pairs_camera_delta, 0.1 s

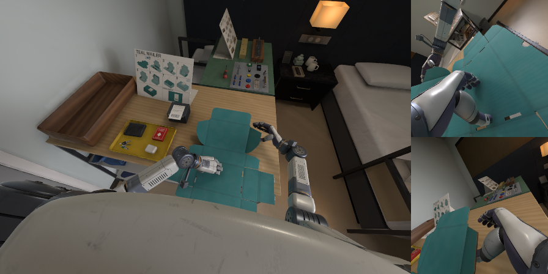R 270 -30 766, -90 -7 44, 23 -91 33, 73, tips 13 3 124, 21 90 126, 4 91 125, -12 92 122, -28 93 108. L 17 177 725, 3 38 93, -99 -9 7, 81, tips 14 1 124, 20 -96 125, 4 -95 126, -12 -95 122, -27 -96 107. Base. Head 11 57. Camera 1602, 0 -54 -84

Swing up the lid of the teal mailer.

R: position x=-17 y=+6 z=-54 rotation rx=-0.5 ry=+0.6 rz=-1.0 grip=+1 thumb thumb_x=+3 thumb_y=-1 thumb_z=+1 index index_x=+0 index_y=+0 index_z=+0 middle middle_x=+0 middle_y=-1 middle_z=+0 ring ring_x=+0 ring_y=+0 ring_z=+0 little little_x=+0 little_y=+0 little_z=+0 | L: position x=-6 y=+10 z=+15 rotation rx=-0.3 ry=-0.8 rz=+0.7 grip=-1 thumb thumb_x=+1 thumb_y=+0 thumb_z=+0 index index_x=+2 index_y=+1 index_z=+1 middle middle_x=+0 middle_y=+0 middle_z=-1 ring ring_x=+0 ring_y=+0 ring_z=+0 little little_x=+0 little_y=+0 little_z=+0 | base forward=+0 left=+0 turn_left=+0.0
